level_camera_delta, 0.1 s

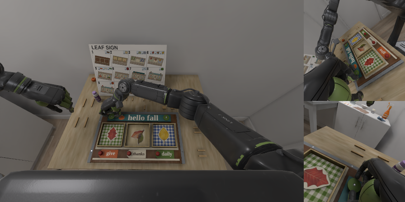R -219 575 281, -3 96 -28, -100 -3 0, 17, tips 17 25 107, 17 68 108, 6 45 64, -10 41 58, -21 40 53. L -351 408 229, 0 100 0, -100 0 1, 18, tips 15 -23 124, 15 -70 125, 6 -43 74, -10 -40 66, -21 -39 60. Base. Head 0 56. Camera 1406, 0 83 56, 100 0 0

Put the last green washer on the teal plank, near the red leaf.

R500506500500500500485t500503498i500496498m500500500r501499500l501500501 L500500500500500500499t500500500i500501500m500500499r500500499l500500499 E501500
